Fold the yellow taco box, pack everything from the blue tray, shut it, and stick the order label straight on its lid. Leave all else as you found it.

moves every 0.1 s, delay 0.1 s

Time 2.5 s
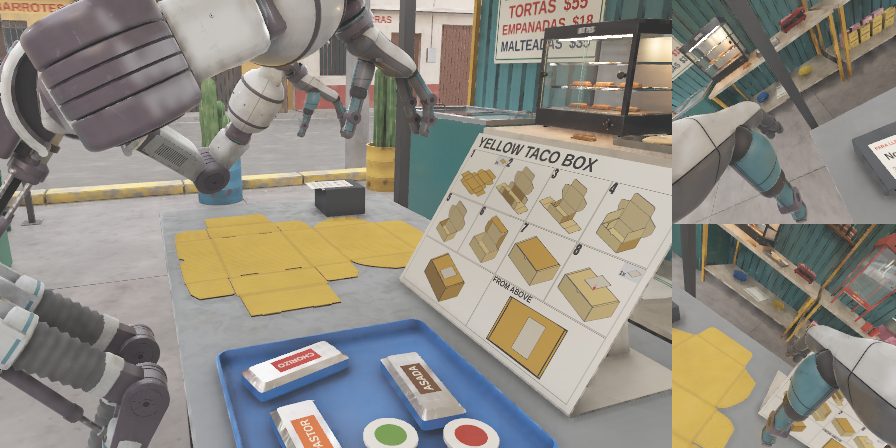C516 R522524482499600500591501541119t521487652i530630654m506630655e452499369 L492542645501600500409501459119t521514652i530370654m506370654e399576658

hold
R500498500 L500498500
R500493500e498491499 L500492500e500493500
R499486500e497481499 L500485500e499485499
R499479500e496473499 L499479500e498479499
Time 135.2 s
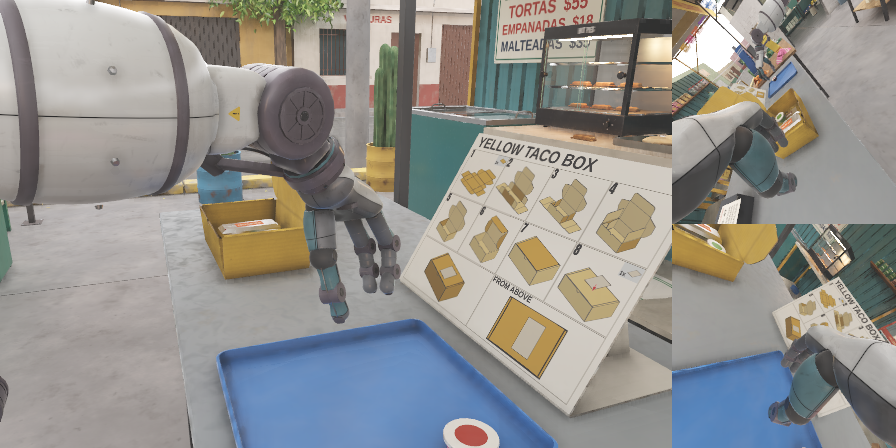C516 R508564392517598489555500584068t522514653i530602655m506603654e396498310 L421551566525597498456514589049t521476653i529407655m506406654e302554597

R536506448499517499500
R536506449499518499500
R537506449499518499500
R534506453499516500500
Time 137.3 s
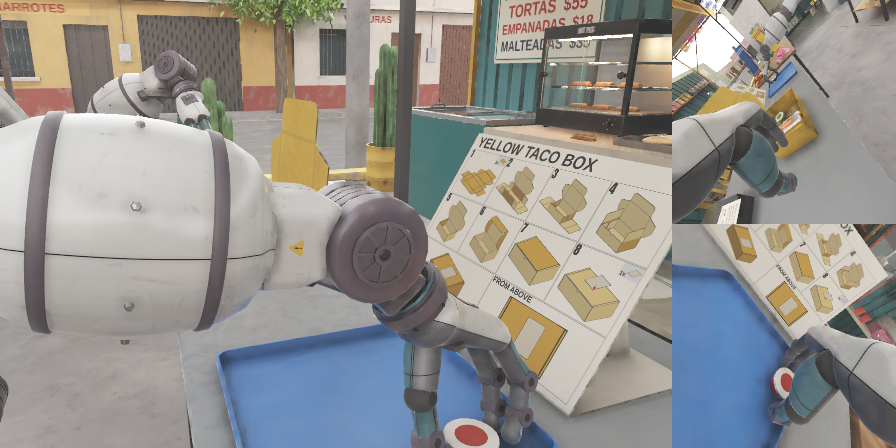C516 R532587358512598483582500557067t522514653i530602655m506602654e400510317 L421551566525597498456514589049t521476653i529407655m506406654e302553597

Rt500511500i500490500m500490500
Rt500511500i500489500m500489500
Rt500499500i500499500m500499500
Rt500504499i500497499m500499499
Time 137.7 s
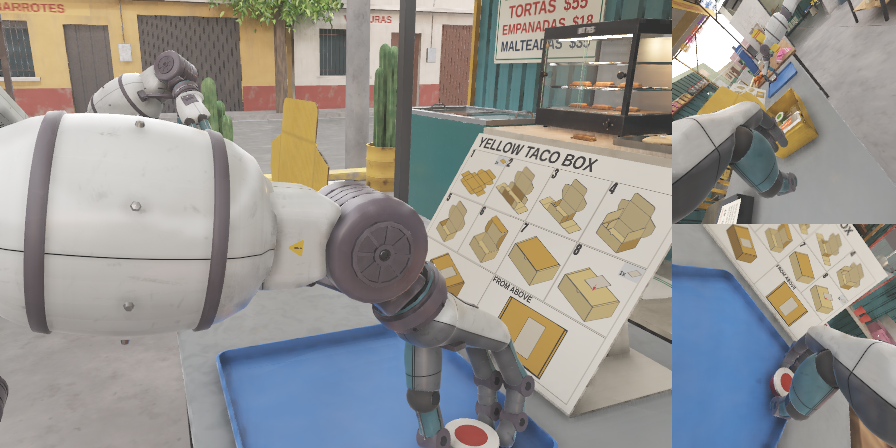C516 R532587358512598483582500557046t522525653i530591655m506591655e400510317 L421551566525597498456514589049t521476653i529407655m506406654e302553597

Rt500511498i499494499m500497499
R500498500t501517497i499489498m500493499
R500490500
R500480500t501514497i500489498m500493498
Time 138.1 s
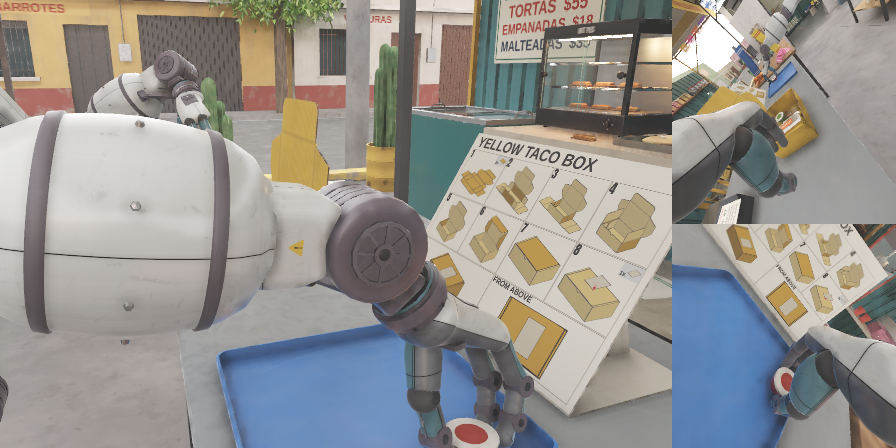C516 R532587358512598483582500557042t522528653i530589654m506590654e400509317 L421551566525597498456514589049t521476653i529407655m506406654e302553597

R500470500i500489498m500493498
R499463500
R499459500
R500462500
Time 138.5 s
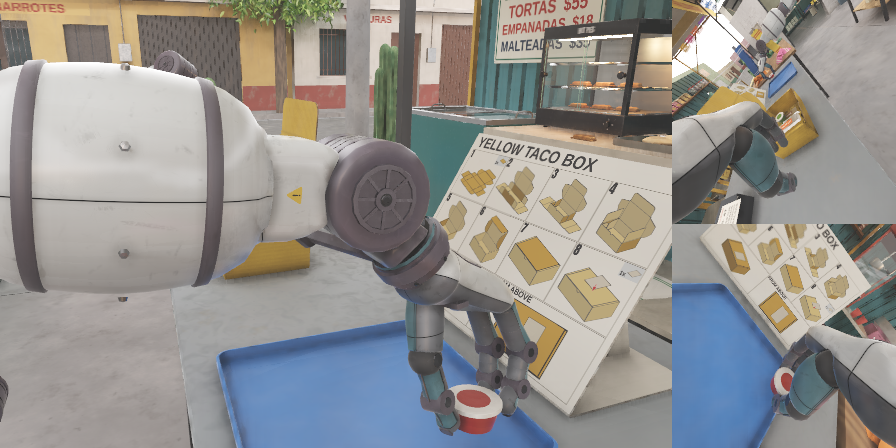C516 R532575358512598483582500557040t522528653i530588654m505589654e399504314 L421551566525597498456514589049t521476653i529407655m506406654e302553597

R500478500
hold
hold
hold
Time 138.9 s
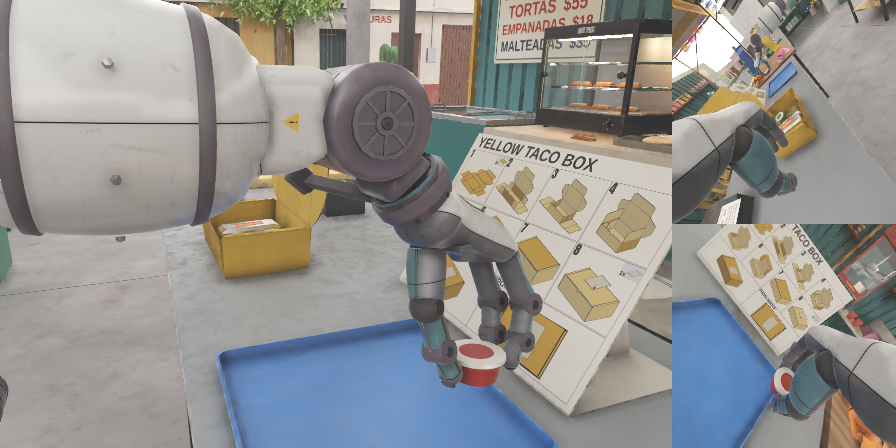C516 R532564358512598483582500557040t522528653i530588654m505589654e399501313 L421551566525597498456514589049t521476653i529407655m506406654e302553597

R484497524500493500500
R468495548500485500500
R461495557500482500500e494490493
R462495556500482500500
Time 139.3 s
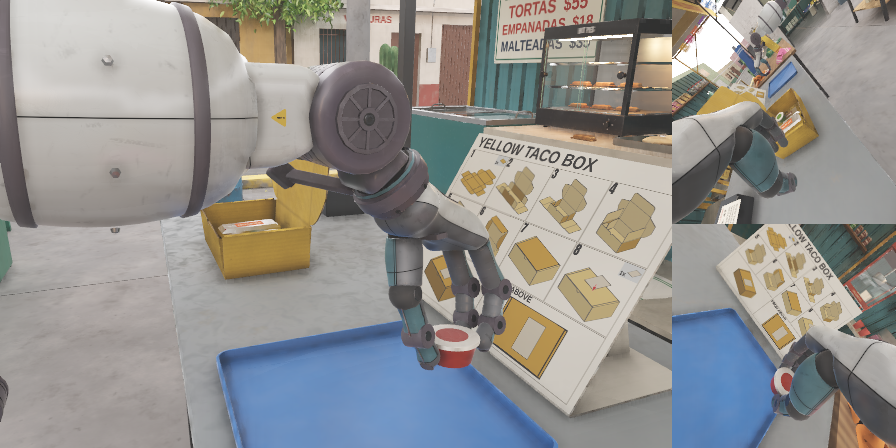C516 R525564368514598484576500565040t522528653i530588654m505589654e397499311 L421551566525597498456514589049t521476653i529407655m506406654e302553597

R463496556500482501500
R463497556500481501500
R462496556501481501500
R462496556501482501500
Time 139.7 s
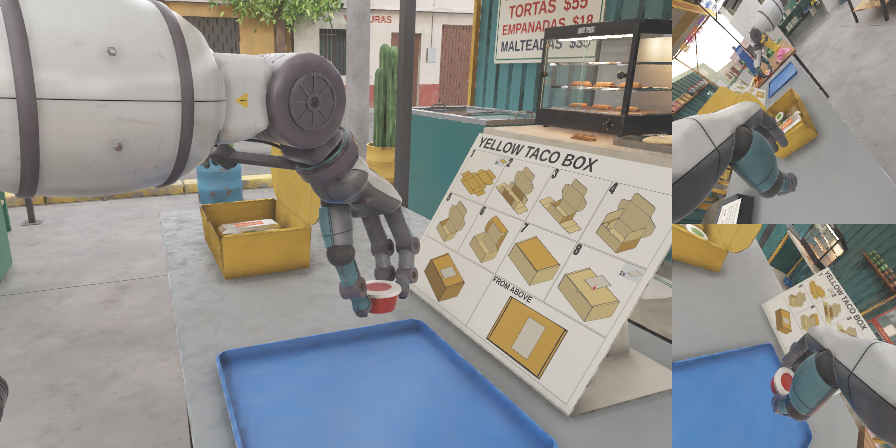C516 R509562393518598488555500584040t522528653i530588654m505589654e396498310 L421551566525597498456514589049t521476653i529407655m506406654e302554597

R462496556501482501500
R462496556500482501500e510513511
R463495556500482501500e513515514
R463496556501482501500e515519517
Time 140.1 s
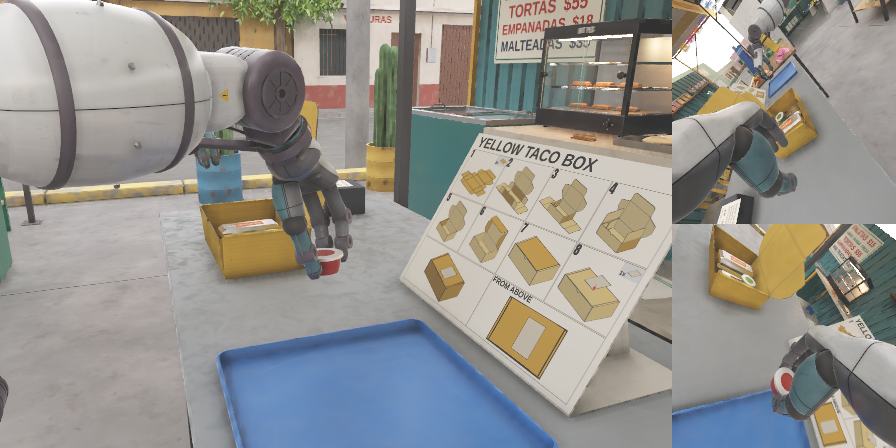C516 R492560417521598493531500595040t522528653i530588654m505589654e399503313 L421551566525597498456513589049t521476653i529407655m506406654e302553597

R462497556501482501500
R462496556500481501500
R463495556500482501500
R464496557500483501500
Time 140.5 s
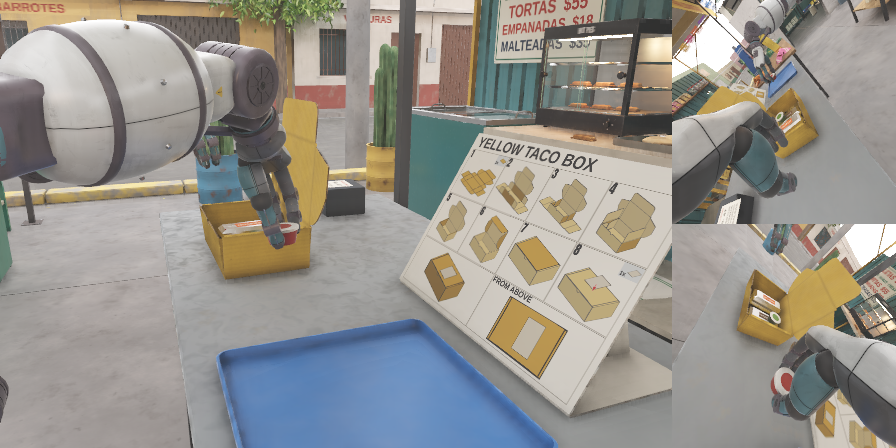C516 R476558442521598499503500600040t522528653i530588654m505589654e406512322 L421551566525597498456513589049t521476653i529407655m506406654e302554597

R467499558500484501500
R471500560501486500500t500514498e525524543
R474503562501488500500e526523548
R477505562500490501500e525523552
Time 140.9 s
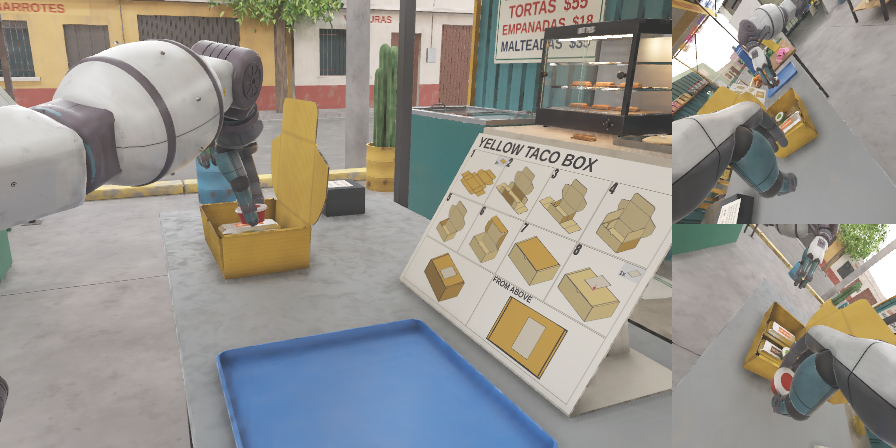C516 R462557468521598504479500598040t522528653i530588654m505589654e417523339 L421551566525597498456513589049t521476653i529407655m506406654e302554597

R478509561500491501500
R481515557500491500500
R488534537500494500500
R497549516501498500500
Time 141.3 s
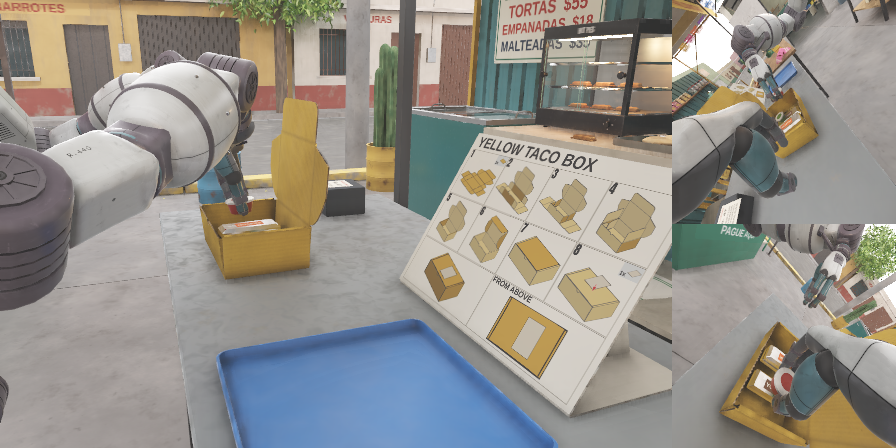C516 R452561494519598507465501594040t521528653i530588654m505588654e426533362 L421551566525597498456513589049t521476653i529407655m506406654e302554597

R501546502
R501531498t500511498i500492499m501496499
R500515498t500504500i500497500m500499500
Rt500499500i500501500m500501500
